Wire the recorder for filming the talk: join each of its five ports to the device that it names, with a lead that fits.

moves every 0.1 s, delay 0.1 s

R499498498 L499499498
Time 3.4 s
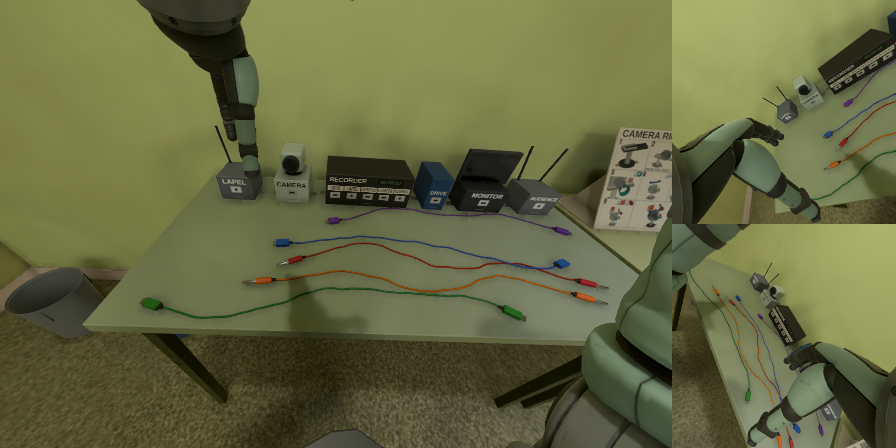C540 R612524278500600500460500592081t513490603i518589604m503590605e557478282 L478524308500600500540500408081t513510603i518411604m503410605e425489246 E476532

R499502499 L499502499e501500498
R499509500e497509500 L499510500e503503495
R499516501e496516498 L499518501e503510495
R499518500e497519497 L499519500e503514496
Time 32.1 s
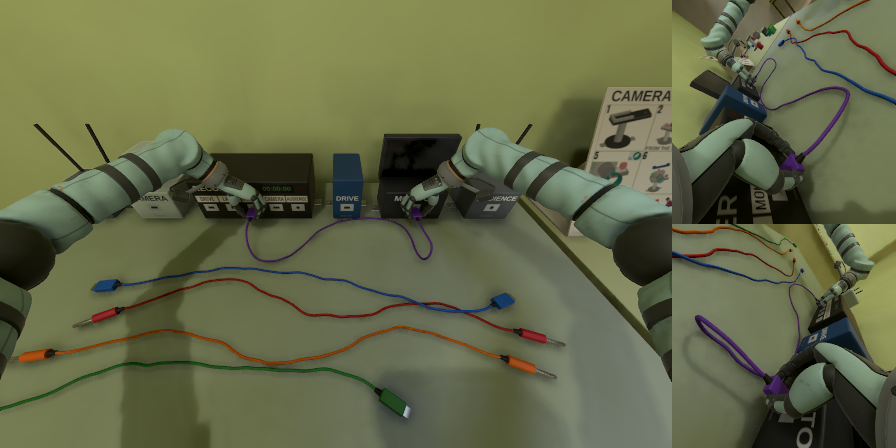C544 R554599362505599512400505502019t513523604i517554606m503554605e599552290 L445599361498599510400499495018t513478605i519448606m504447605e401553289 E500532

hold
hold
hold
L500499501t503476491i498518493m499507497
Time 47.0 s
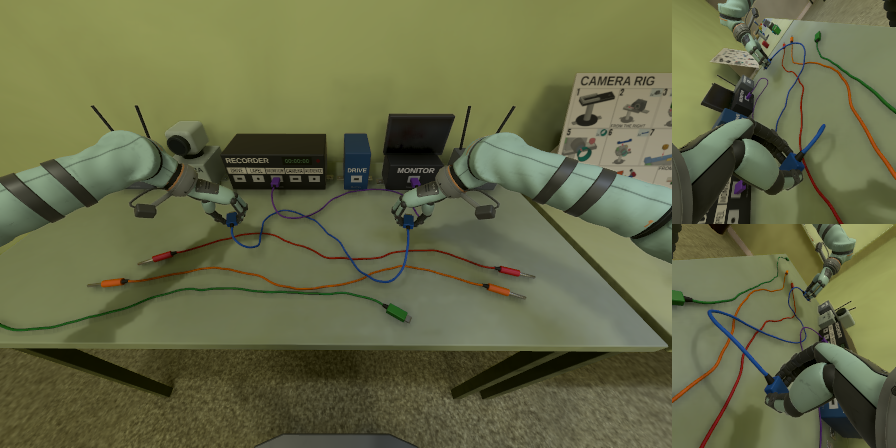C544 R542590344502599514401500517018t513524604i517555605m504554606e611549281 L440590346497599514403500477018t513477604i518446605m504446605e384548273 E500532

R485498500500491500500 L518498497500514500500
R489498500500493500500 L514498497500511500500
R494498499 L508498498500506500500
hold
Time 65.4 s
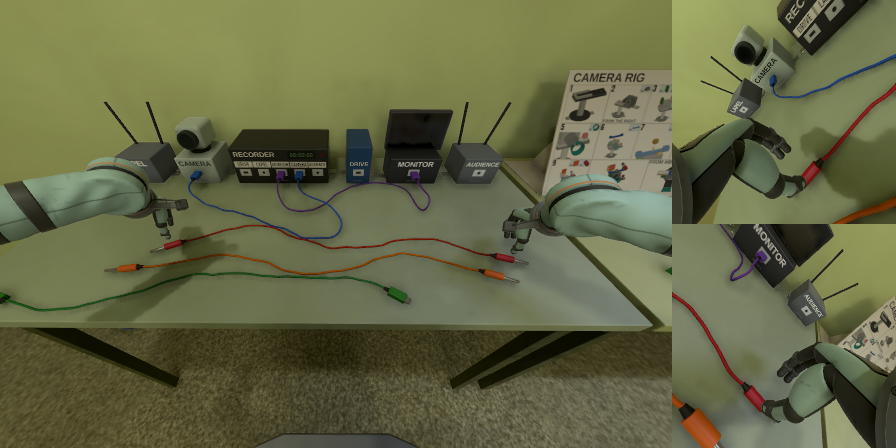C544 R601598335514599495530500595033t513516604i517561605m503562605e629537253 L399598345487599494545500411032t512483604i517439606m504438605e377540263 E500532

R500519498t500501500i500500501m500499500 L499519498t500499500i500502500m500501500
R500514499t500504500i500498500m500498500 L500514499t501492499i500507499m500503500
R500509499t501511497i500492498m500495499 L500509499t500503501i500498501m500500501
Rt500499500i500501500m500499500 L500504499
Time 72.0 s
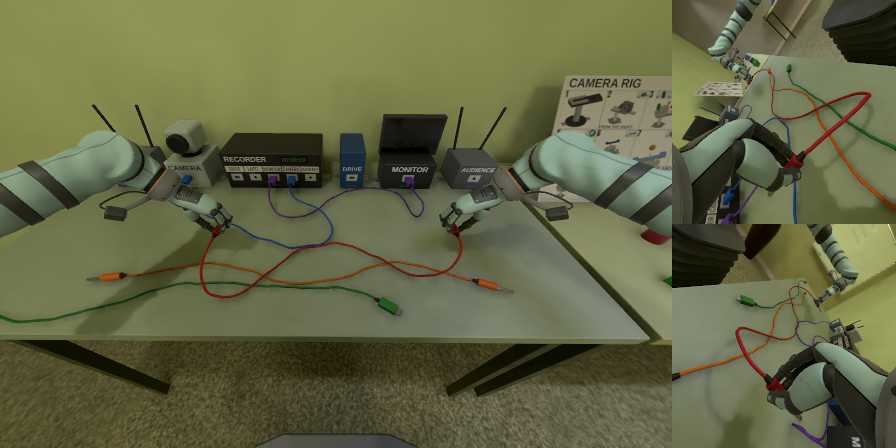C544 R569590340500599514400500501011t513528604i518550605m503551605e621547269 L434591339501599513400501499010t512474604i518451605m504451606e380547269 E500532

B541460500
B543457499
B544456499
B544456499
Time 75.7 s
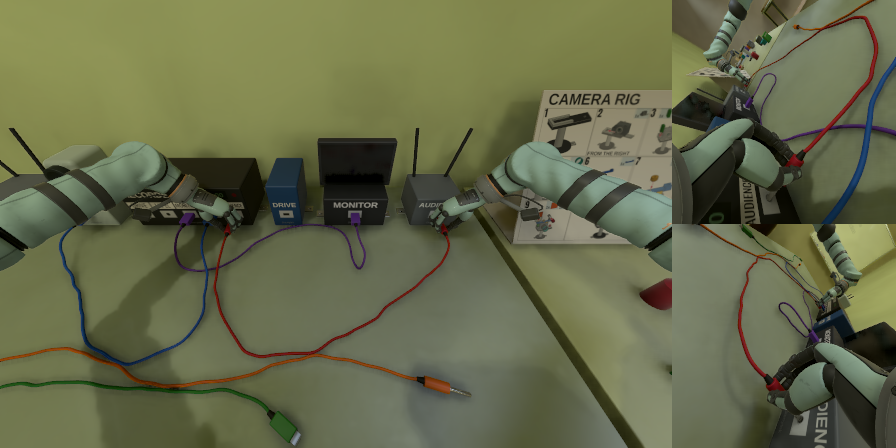C544 R568599349500599514400500499010t513528604i518551605m503551605e615553277 L434599348500599515400499503010t514473604i517451606m504451606e386553276 E500532

R499499504 L500498504
R500499504 L500498504
R500498504 L500498504
R500498504 L500499504
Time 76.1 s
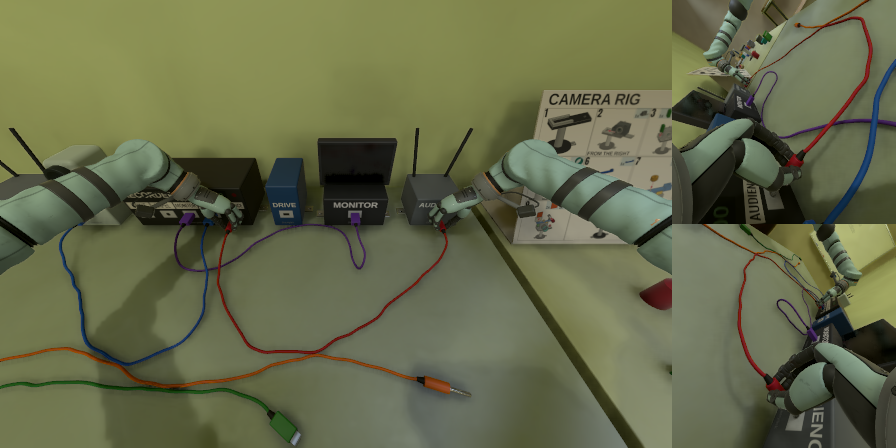C544 R568599351500599513400500499010t513528604i518551605m503550605e613553279 L434599351500599515400499503010t514473604i517451606m504451606e388553278 E500532

R500499505 L500499505
R500499506 L500499506
R500499506 L500499506
R500499505 L500499506
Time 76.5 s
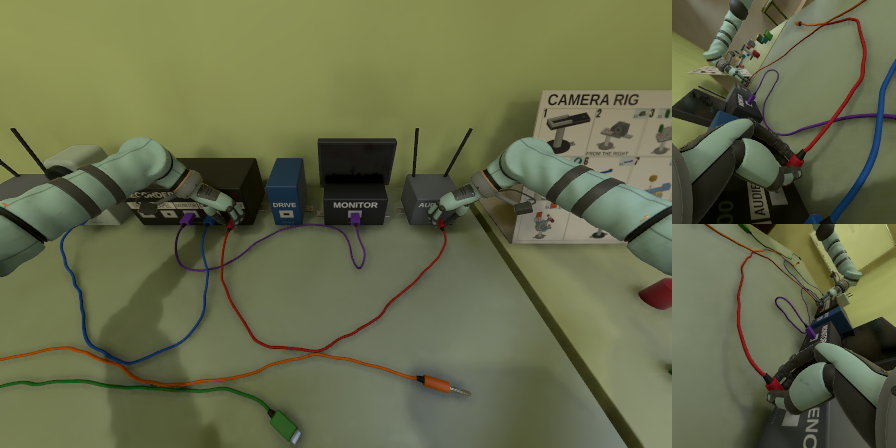C544 R568599354500599513400500499010t514528604i519551605m503550605e611554282 L434599353500599515400499503010t514473604i517451606m504451606e391554281 E500532

R500499498i498487495m501493497 L500499499
L500499497t499481493
hold
hold
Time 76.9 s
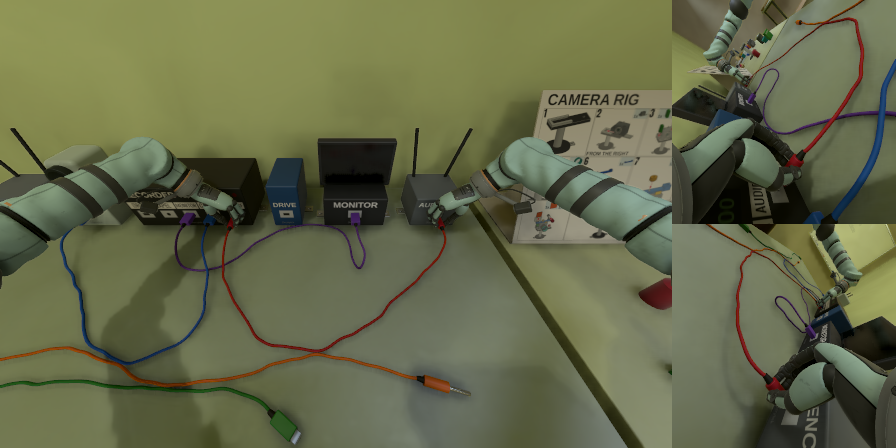C544 R568599354500599513400500499010t514528604i518551605m503550605e611554281 L434600353500599515400499503010t514473604i517451606m504451606e390554280 E500532

hold
Ri499488496m501494498
Rt500512496i499492497m501496498 Lt500487496i500509497m500504498
Rt500503499i500498499m500499499 Lt500497499i500502499m500501499
Rt500499500i501501500m499500500 Lt500501500i500499500m500499500
Rt500499500i501501500m499501500 Lt500501500i500499500m500498500
Rt500498500i500502500m500502500 Lt500502500i500498500m500498500
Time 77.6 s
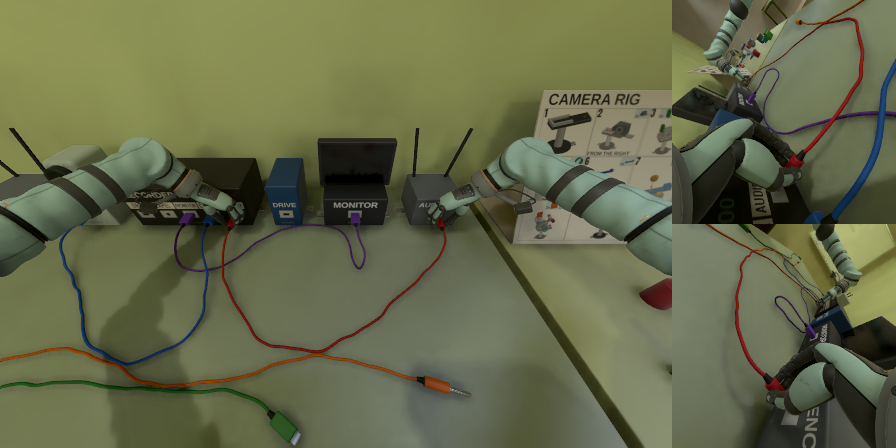C544 R568599353500599514400500499014t514526604i518552605m503552605e612554281 L434599353500599515400499503013t514475605i517449606m504450606e390554280 E500532

Rt500498500i500502500m500503500 Lt500502500i500498500m500497500
Rt500495500i500505500m500506500 Lt500506500i499492500m500493500
Rt499495500 Lt499505500i500493500
Rt499497500 Lt499502500i500495499
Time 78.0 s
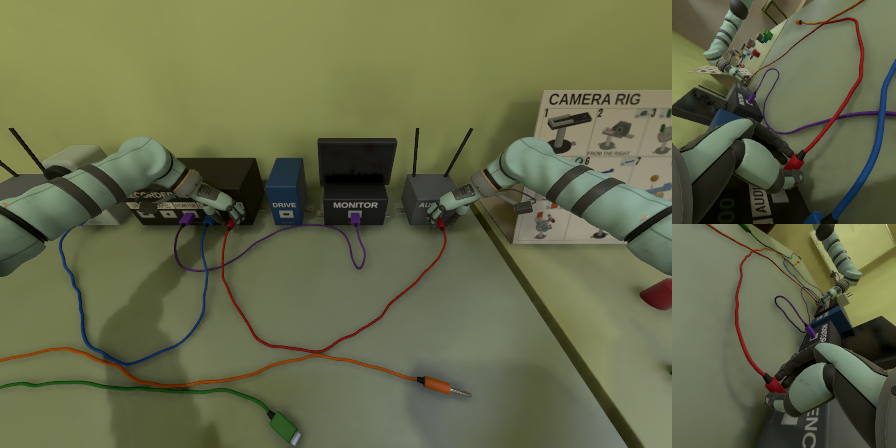C544 R568599353500599514400500499020t514523604i518556605m503556605e612554281 L434599353500599515400499503021t514479605i517444606m504445606e390554280 E500532

hold
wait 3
Li500501500
R500498498500501500500 L500499498500499499500
R500499496500505501500 L499499496500495499500
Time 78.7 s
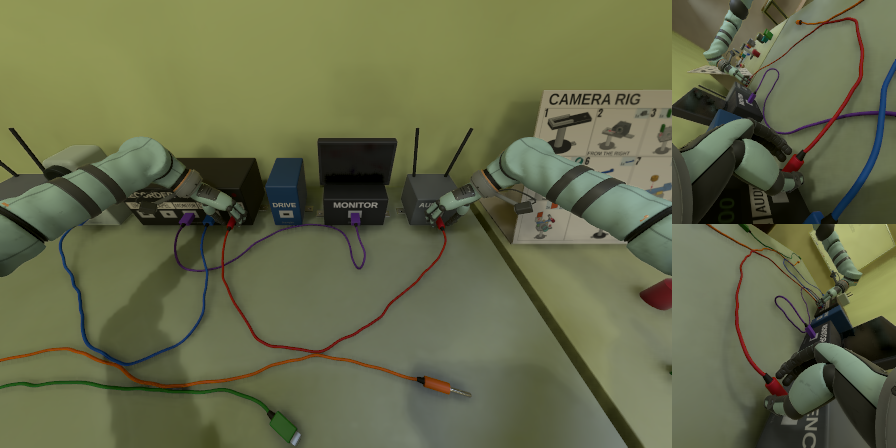C544 R568599353500599514400500499025t513521604i518558605m503558605e612554280 L433599353500599515400499503025t513479605i517441605m504442606e390554280 E500532

R501500494500509501500 L499500493500490500500
R501499492500511500500 L499500492499487500500
R501499492501512500500 L499499492499487499500
R501500493501511500500 L499500493500488499500
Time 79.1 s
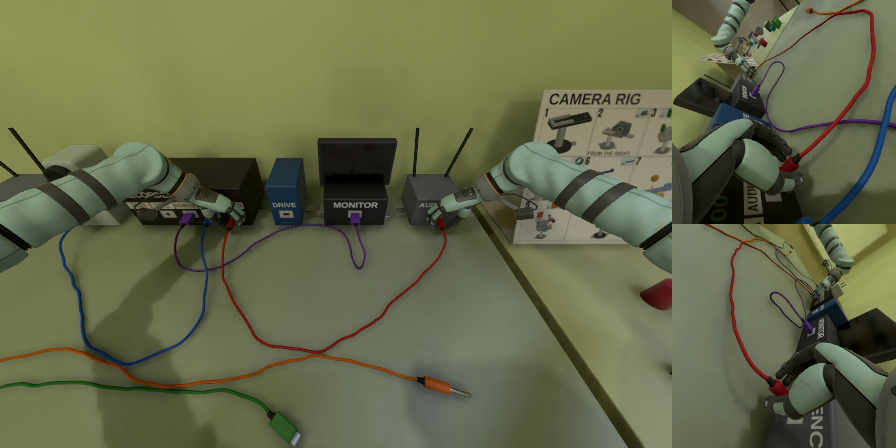C544 R568600351501599513401500511025t513521604i518558605m503558605e615553277 L433600351498599514401500489025t513479605i517442605m504442606e386553276 E500532

R501500494500509500500 L499500494500491500500
L499499497500495500500
hold
hold
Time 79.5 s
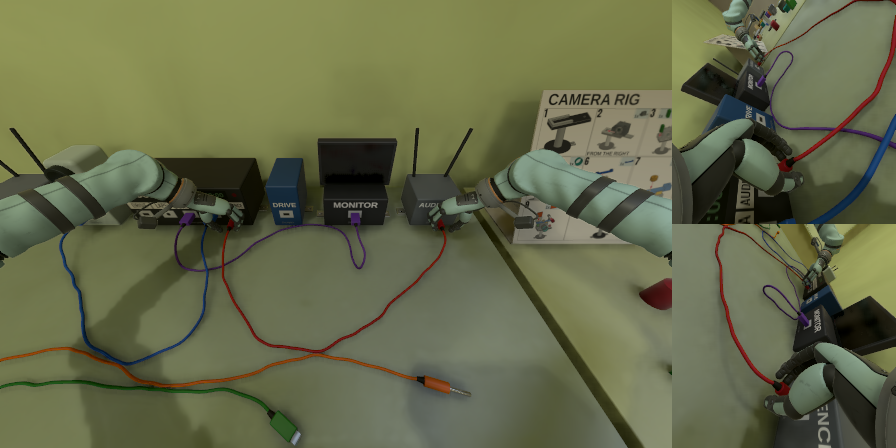C544 R568600350503599514403500524025t513521604i518558605m503558605e619552273 L433600349497599514403500476025t513479605i517442605m504442606e383552273 E500532

hold
R500499498t500505500i500497500m500496500 L500498498t500496500i500503500m499505500
R500499497t500506500i500496500m500491500 Lt500495500i500509500m499506500
Ri500496500m500497500 Lt500495500i500504500
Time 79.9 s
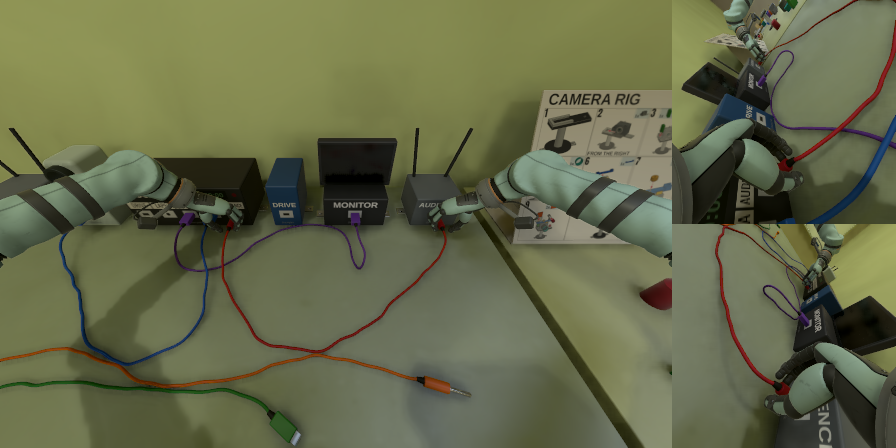C544 R568600349503599514403499523022t513523605i518557605m503557605e619552273 L433600349497599514403500476022t513478605i517444605m503443606e383552272 E500532

R500498498t500505500i500496500m500502500 Lt500495500i500505500m500500499
Rt500504500i500496500 L500498499t500496500i500503500
Ri500496500 Li500502500m500502499
Ri500499499m500497499 L500498501t500496499i500502499m500505499
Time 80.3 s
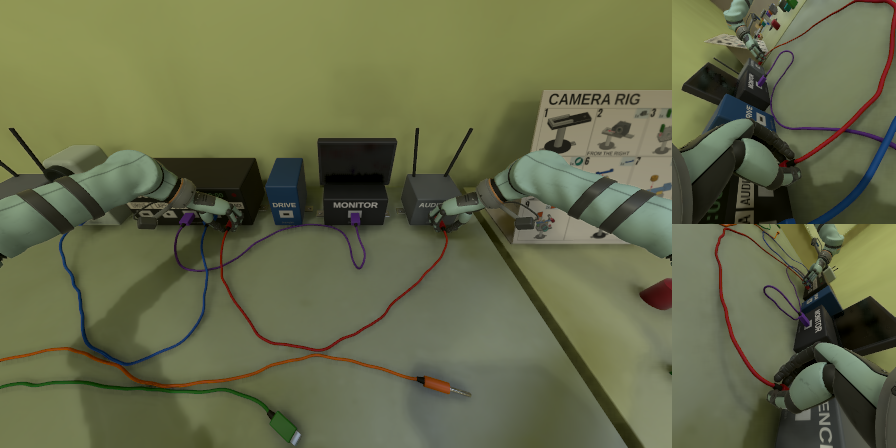C544 R568600349503599514403499523014t513528605i518552605m503558605e619552273 L433600349497599514403500476013t513472605i517450605m503444605e383552272 E500532

Rt500507498i500496499m500494499 L500498503t501491497i500505498m500507499
Rt500501500i500498500m500495500 L500498505t501486495i500508497m501508498
Rt500502499i500500501m500499500 L500499505t501485494i500508497m501508497
Rt501509497i500496499m501497499 L499499506
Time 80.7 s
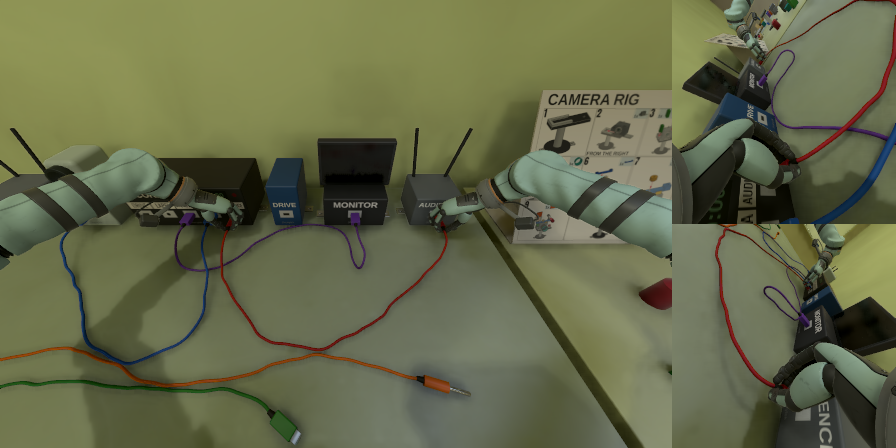C544 R568600349503599514403499523010t513530604i518549605m503556606e619552274 L433600351497599514403500476008t515470604i518453604m504446606e384552275 E500532

Rt502517493i499492496m501494497 L499499508t499485494
Rt502518493i499490496m501493497 L499499509
L499499508t499486494
L499499507
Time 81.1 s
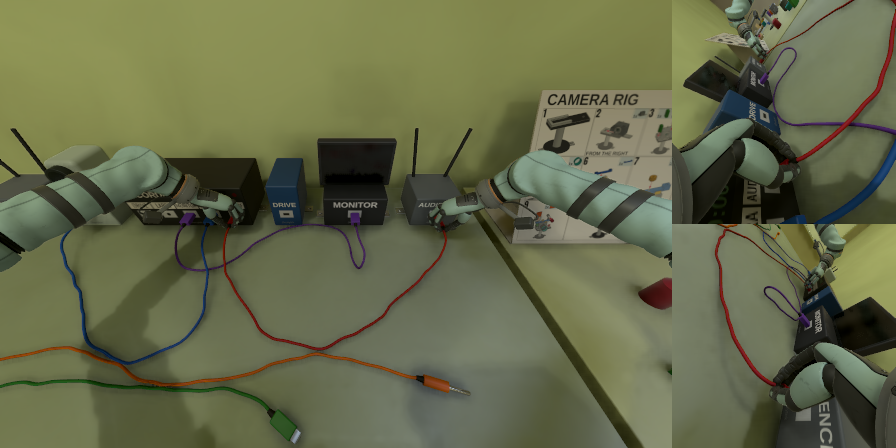C544 R568600349503599514403499523006t513533603i517548604m504556605e619552274 L433600353497599513403500476008t515470604i518453604m504446606e386553276 E500532

L499499506
L499499505
L499499505
hold
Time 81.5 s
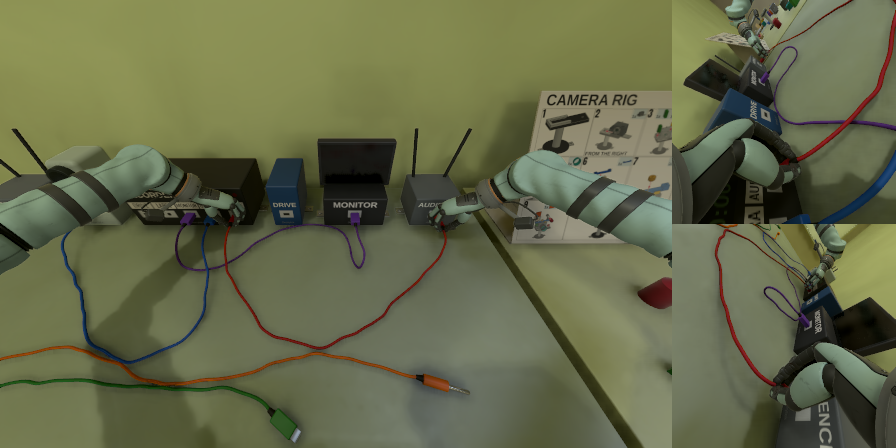C544 R568600350503599514403499523006t513533603i517548605m504556605e618552275 L433600355497599513403500476008t516470603i518453604m504447605e387554278 E500532

hold
hold
hold
R499500502
R499501502
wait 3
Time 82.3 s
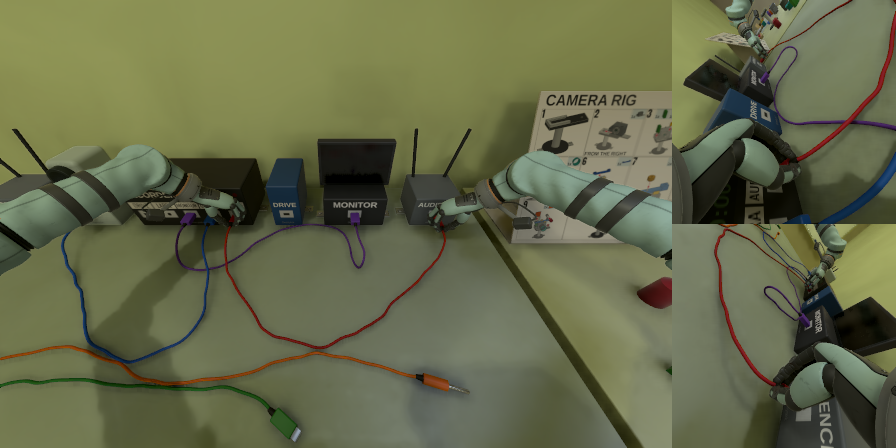C544 R568600350503599514403499523006t513533603i517548605m504556605e618552275 L433600355497599513403500476008t516470603i519453604m504447605e387554278 E500532

R500499504
R499499507
R499499508
R500500509
R500500509
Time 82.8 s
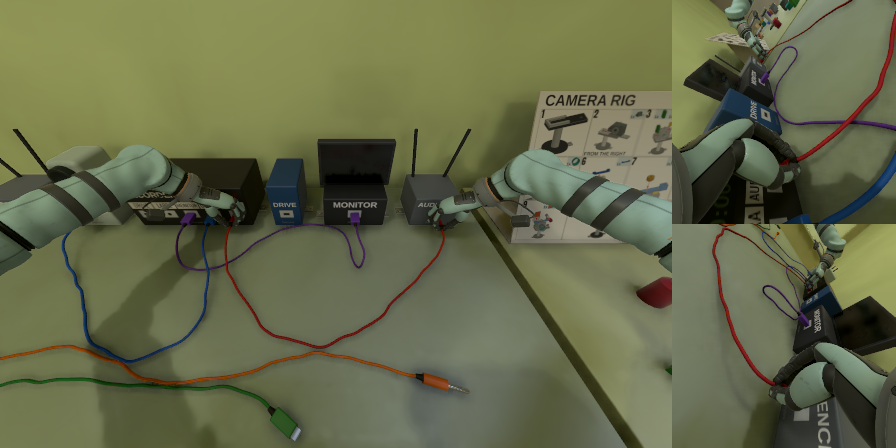C544 R568600352503599514403499523006t514533604i517548605m504556605e617553277 L433600355497599513403500476008t516470603i518453604m504447605e387554279 E500532

R500500509
R500500510
R500499510
R500500510
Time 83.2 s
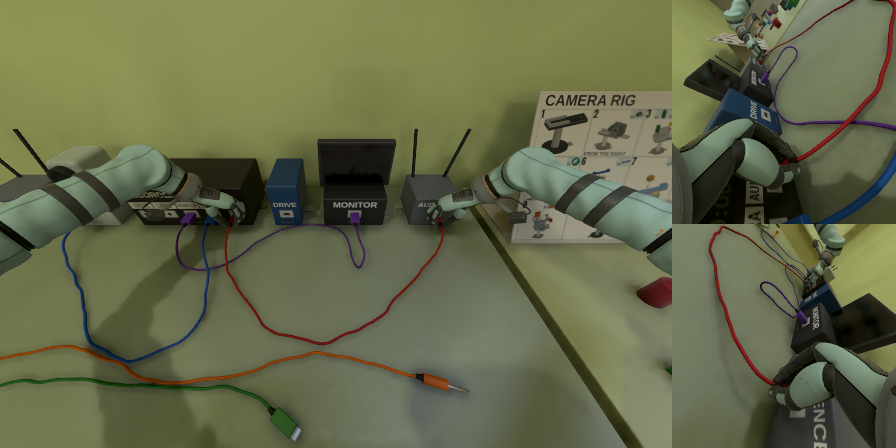C543 R568600354503599514403499523006t515533604i517548605m504555605e615554279 L433600355497599513403500476008t516470603i518453604m504447605e387554279 E500532

R500500510
R500500509
hold
hold
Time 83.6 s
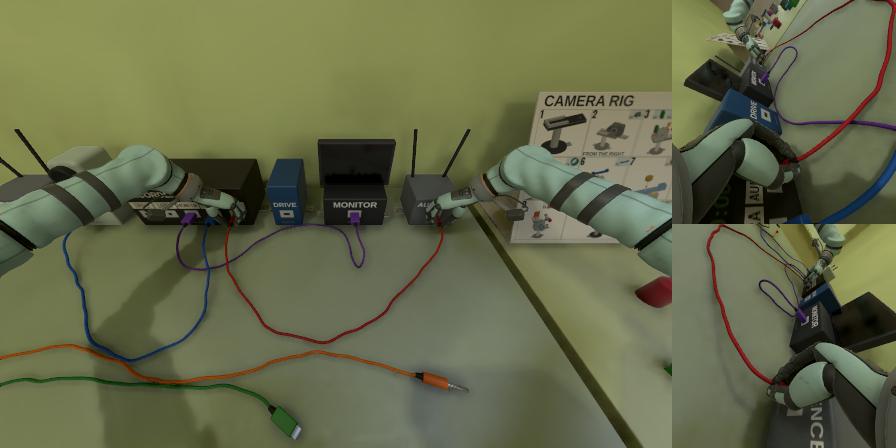C543 R568600356503599513403500523007t517532604i518548605m505555605e614554281 L433600356497599514403500476008t515470603i518453604m504446605e387554280 E500532

R500500502t498514494i499493497m499495498 L500499501t500493498i499504499m500504499
R499499497t497503498i500501499m499500499 L500499497t501500500i500501500m500501500
R499499497t497489500i500510500m499505500 L500499497t501501500i500499500m500499500
Rt497485501i500514501m500506501 Lt500502500i500498500m500498500
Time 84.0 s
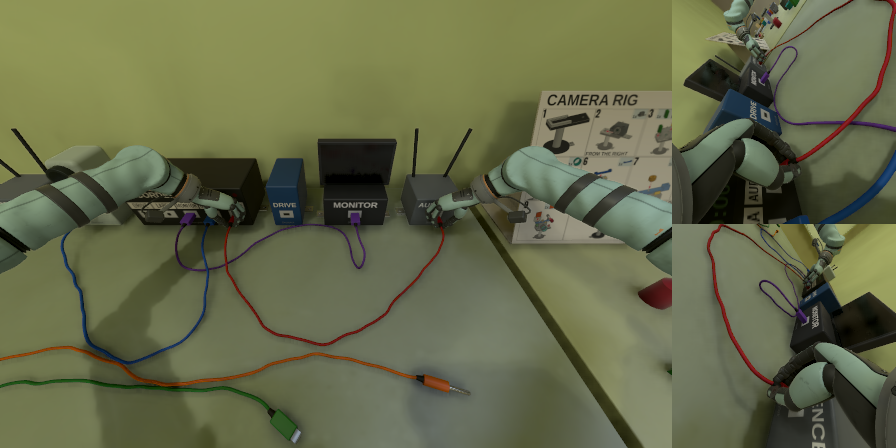C544 R568600353503599513403500523011t515530604i518550604m504556604e616553277 L433600353497599514403500476010t515472604i518453604m504446606e386553276 E500532

Rt497484501i500514501m500506501 Lt500502500i500497500m500497500
R499496496t499491501i500507501 L500496497t500502500i500497500m500497500
R500487493t499497500i500502500m500501500 L500488495t499509500i500488500m500492499
R501477488500501500500 L499480490i500488501m499494500
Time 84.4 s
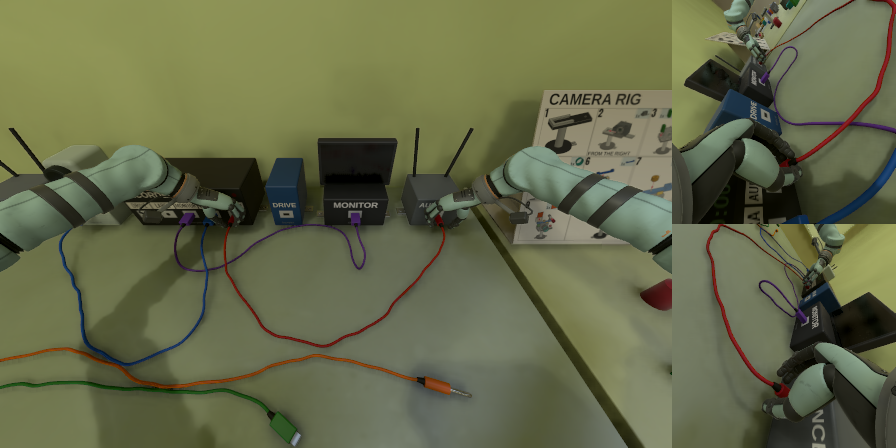C544 R568599352503599514403500523034t513516605i518563605m504562605e616553276 L433599352497599514403500476015t515473604i518449604m505443606e386553275 E500532

R504473479500506500500t500501500i500499500 L494475480500497500500t498508501i500491501m499497500
R508475473500510500500e517478476 L488475473500493500500e483480476
R511482479500514500500 L479481477500489500500i499499500e484481475
R513489489500517500500 L472487486499485500500t499501500
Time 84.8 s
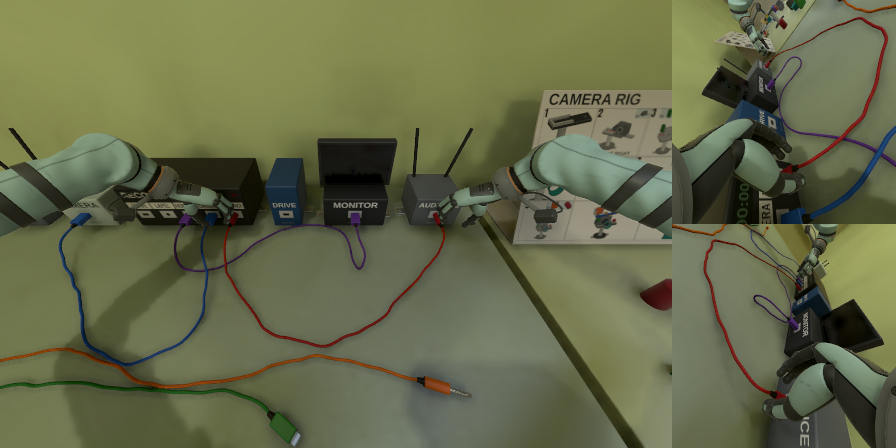C544 R571589344505599514406500534033t512517605i518562605m504562605e622545268 L429590344495599514405500468031t513482605i518439605m504438606e380546268 E500532

R512495497499519500500 L474494494499483499500
R510498500499519500500 L478498498500483500500
R509499500500518500500 L480499499500484500500
R509500499500518500500 L482499499500484500500
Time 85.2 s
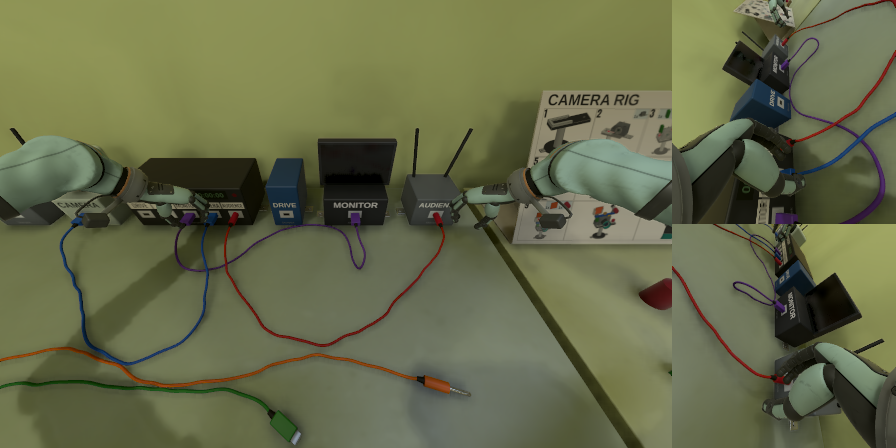C544 R576588343508599511420500560032t512517605i518562605m504562605e626540261 L418588342492599512416500445032t513483605i517439605m504439606e375541258 E500532

R509500499500519500500 L482499499500483500500
R508500500500519500500 L483500500500483500500
R508500500500519500500 L484501500500483500500
R507501500500518500500 L484501501500483500500
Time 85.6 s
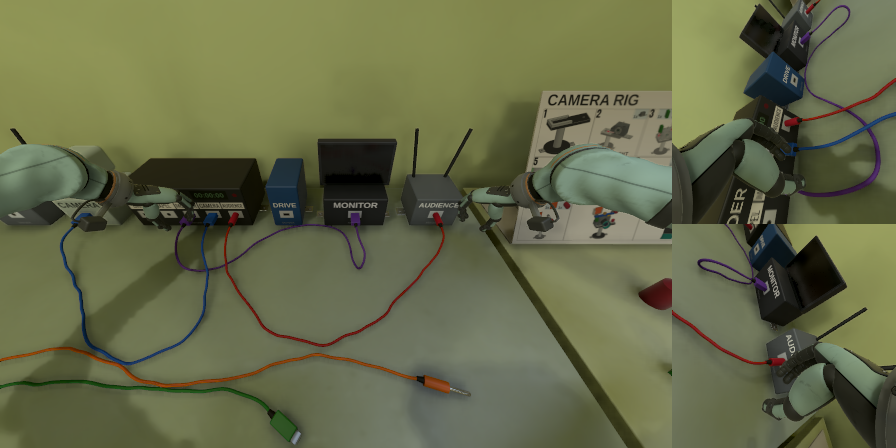C544 R580588343511599508440500580032t512517605i518562605m504562605e627538259 L410588342490599509433500425032t513483605i517439605m504439606e373538254 E500532

R507501500500518499500 L484500501500483500500
R507500500500519499500 L484501500500483501500
R507501500500519500500 L484501500500484501500
R507502500500519500500 L484501501500484500500
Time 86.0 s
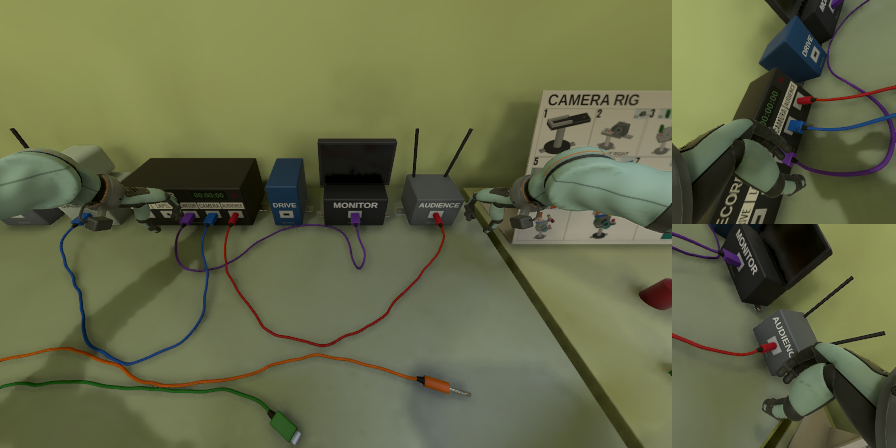C544 R583589343514599505466500594032t512517605i518562605m504562605e627537258 L402589343488599506455500411032t513483605i517439605m504439606e372537251 E500532

R508501501500519500500 L485501501500483500500
R508501501500519500500 L485501501500483500500
R507501501500519500500 L485501501500483500500
R507501501500518500500 L485501501500483500500
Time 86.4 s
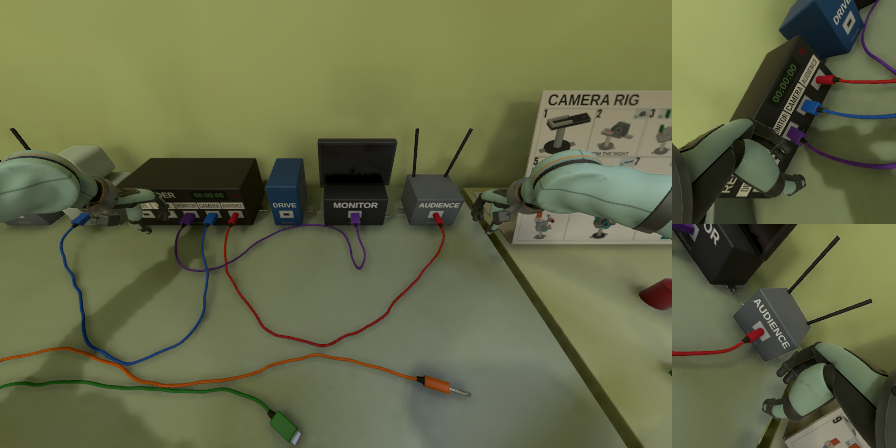C544 R586591344514599500495500600032t512517605i518562605m504562605e626537260 L395591343487599503480500402032t513483605i517439605m504439606e372536250 E500532

R508502501500518499500 L485501501500483501500
R507502500500519499500 L486501501500484501500
R506501500501516500500 L488501500500487500500
R505500500501512500500 L491500500500489500500
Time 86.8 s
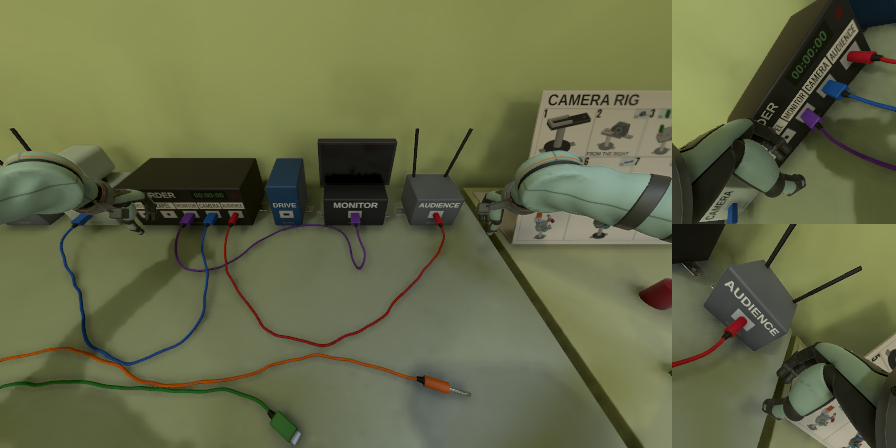C544 R589592345514599497523500597032t513517605i518562605m504562605e624538264 L389592344486599499505500400032t513483605i517439605m504439606e372537251 E500532

R503500499500507500500 L495499500
R501499499
hold
hold
hold
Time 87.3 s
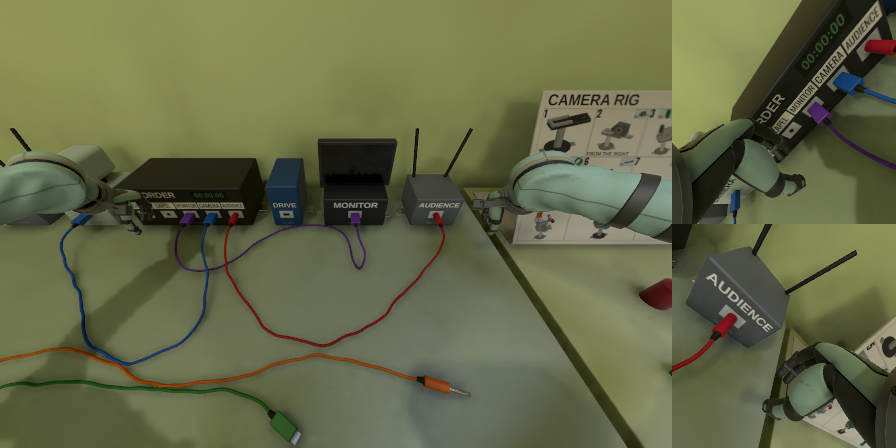C544 R591592345514599496531500595032t513517605i518562605m504562605e623538265 L387592344486599498512500401032t513483605i517439605m504439606e373537252 E500532

hold
R500499498
R500498497 L501498498
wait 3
B498501500
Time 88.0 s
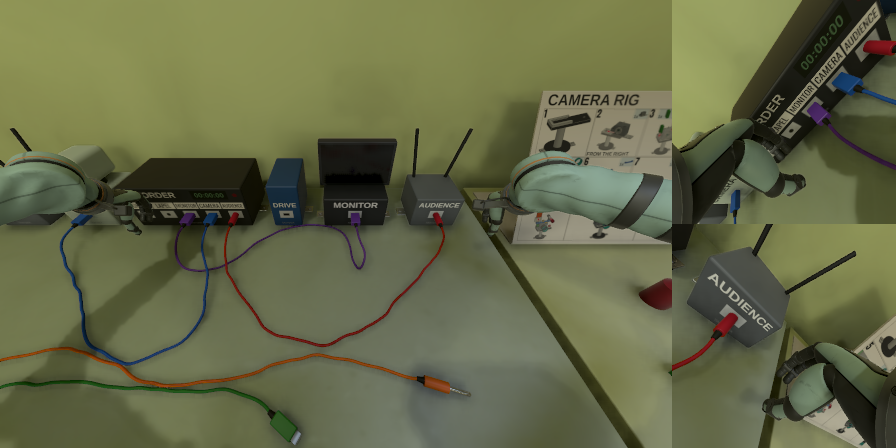C544 R590592344514599496531500595032t513517605i518562605m504562605e624538265 L387592344486599498512500401032t513483605i517439605m504439606e373537252 E500532

B492506500
R500498498 B484512500
B476518500
B469523500
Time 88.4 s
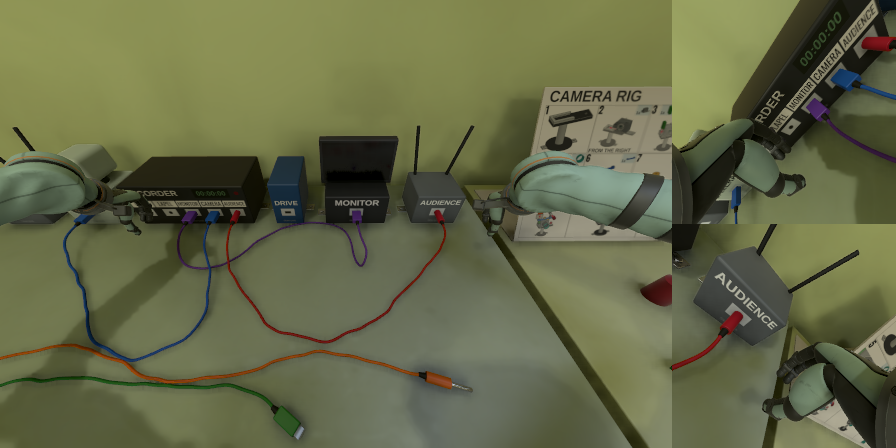C544 R590593343513599495531500595032t513517605i518562605m504562605e621538261 L386592343486599498512499401032t513483605i517439605m504439606e370537248 E500532

B462528501
B456532501
B452536500
B450538500
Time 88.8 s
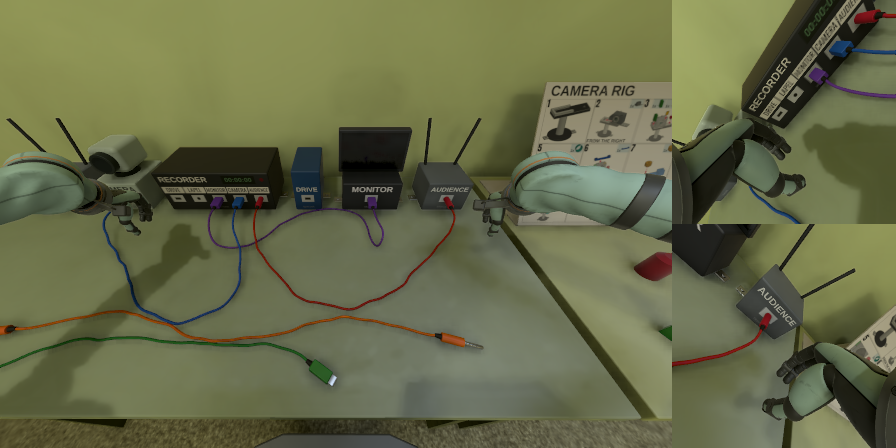C544 R590592344513599496531500595032t513517605i518562605m504562605e623538264 L387592344486599498512500401032t513483605i517439605m504439606e372537251 E500532

B448538501
B448539501
B449538500
B451536500
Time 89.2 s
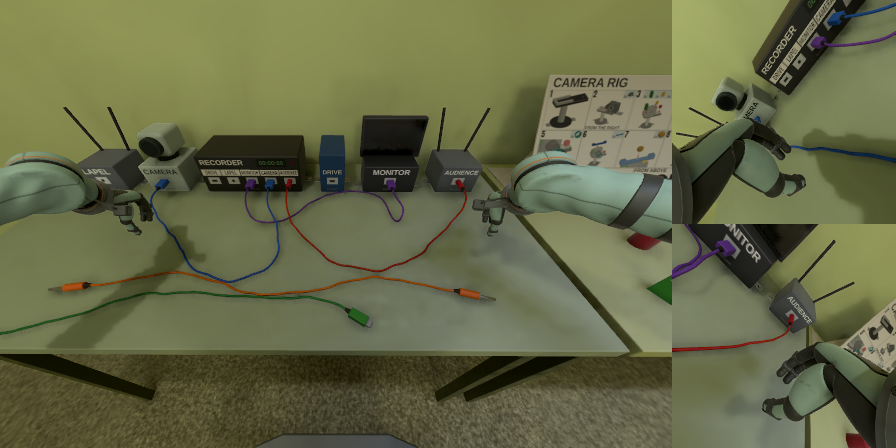C544 R591592344514599496531500595032t513517605i518562605m504562605e624538265 L387592344486599498512500401032t513483605i517439605m504439606e373537252 E500532

B455534501
B460530501
B466525500
B472520500
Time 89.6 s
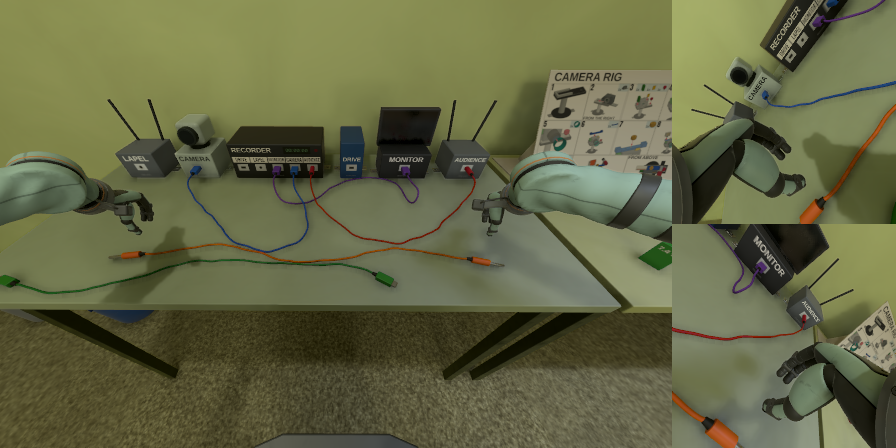C544 R591592345514599496531500595032t513517605i518562605m504562605e624538266 L387592345487599498512500401032t513483605i517439605m504439606e373537253 E500532

B480515500
B488509500
hold
hold
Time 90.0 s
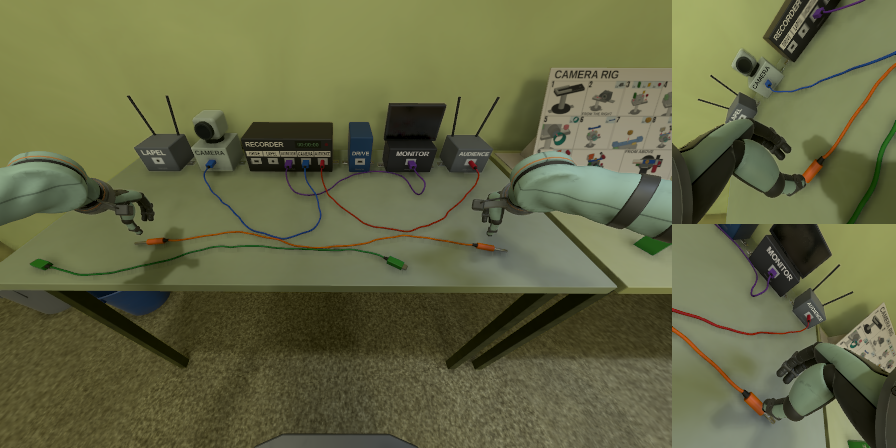C544 R591592345514599496531500595032t513517605i518562605m504562605e624539266 L387592345487599498512500401032t513483605i517439605m504439606e374538253 E500532

hold
hold
L499497497501499500500
hold
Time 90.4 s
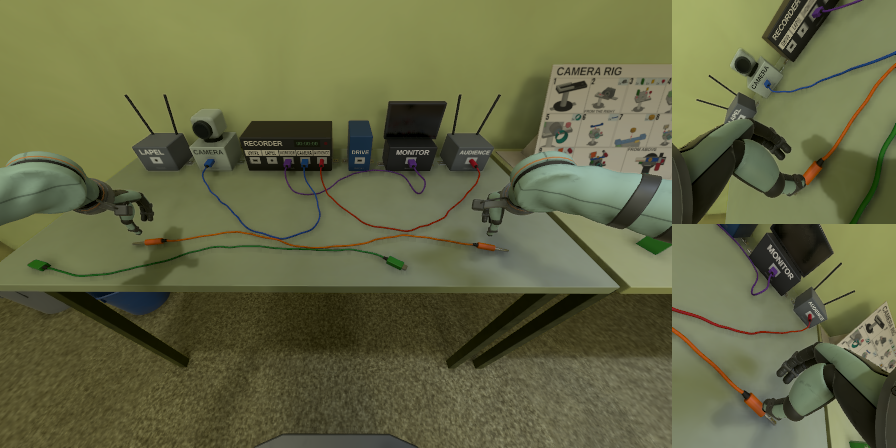C544 R590593344513599495531500595032t513517605i518562605m504562605e623538264 L387592344486599498512499401032t513483605i517439605m504439606e372537251 E500532

hold
hold
hold
hold
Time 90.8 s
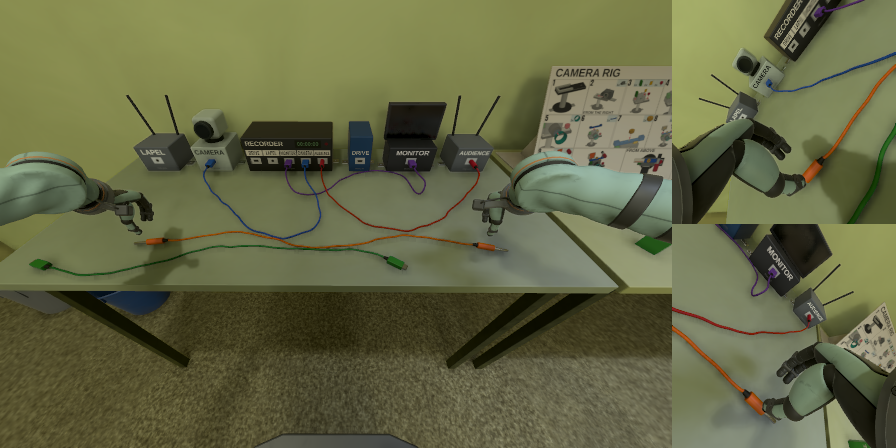C544 R591592344514599496531500595032t513517605i518562605m504562605e624538265 L387592345486599498513500401032t513483605i517439605m504439606e373537252 E500532

R504505497500499500500t500502500i500499500m500499500 L498505501t500499500m500501500
R507513497500497500500t501506499i500496499m500498499 L496513504500499500500t500494499i500503500m500502499
R508519497500497500500t500502500i500498500m500498500 L496520505t500498500i500502500m500501500
R508523497500497500500 L497523504500499500500t500495499i500502499m500502499
